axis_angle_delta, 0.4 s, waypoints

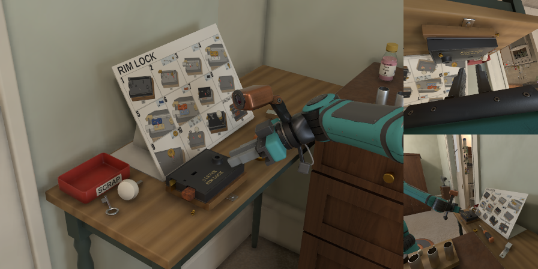R 666 36 103, 45 71 -54, -84 54 1, 22. Base. Camera -200 497 725, 79 -35 -50, -40 -92 1

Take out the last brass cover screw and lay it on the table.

position: 3.7 -2.4 -0.7; rotation: 0.38 -0.39 -0.84 26.1; gripper: 2.2
base: 0.0 0.0 0.0
